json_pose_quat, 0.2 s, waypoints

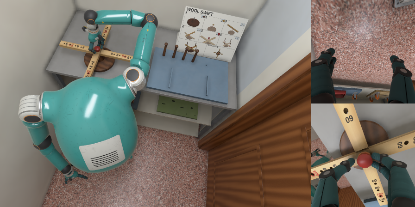R 451 -102 918, 0 3 -100, 67 -74 -2, 39, tips 0 -28 145, 12 28 147, -12 27 147. L -166 299 233, -27 -2 -96, -18 -98 7, 126, tips 0 75 145, 12 -74 147, -12 -74 147. Base. Camera -404 -72 1873, 37 -24 -90, -33 -94 11
{"right": {"position": [0.451, -0.102, 0.918], "rotation": [0.013, -0.932, -0.361, -0.007], "gripper": 0.039, "thumb": [0.000, -0.028, 0.145], "index": [0.012, 0.028, 0.147], "middle": [-0.012, 0.027, 0.147]}, "left": {"position": [-0.166, 0.299, 0.233], "rotation": [0.021, 0.987, -0.094, -0.133], "gripper": 0.126, "thumb": [0.000, 0.075, 0.145], "index": [0.012, -0.074, 0.147], "middle": [-0.012, -0.074, 0.147]}, "base": [0.000, 0.000, 0.000]}

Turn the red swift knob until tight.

{"right": {"position": [0.450, -0.103, 0.918], "rotation": [0.013, -0.827, -0.562, -0.008], "gripper": 0.038, "thumb": [0.000, -0.029, 0.146], "index": [0.012, 0.027, 0.147]}}
